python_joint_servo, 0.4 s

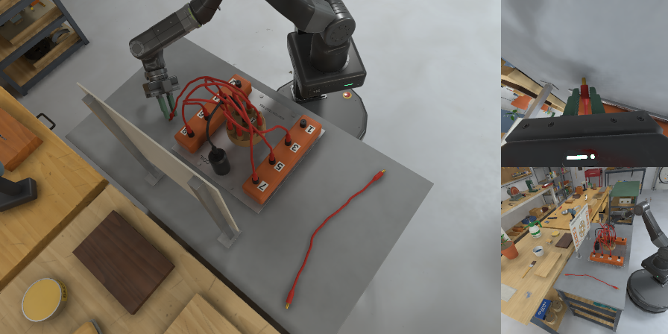R joints 83 55 53 48 76 43, 259 -626 33, 72 5 -69, -46 78 -43, 19. Torso joints 342. Base. Camera 970 -370 981, -43 -2 -90, 17 98 -10
arm.servo_j([1.443, 0.956, 0.925, 0.845, 1.321, 0.749])
arm.gripper.move(0.019)
torso.move(0.342)
base.move(0.000, 0.000, 0.000)

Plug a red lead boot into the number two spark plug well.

arm.servo_j([1.444, 0.951, 0.922, 0.844, 1.327, 0.754])
arm.gripper.move(0.000)
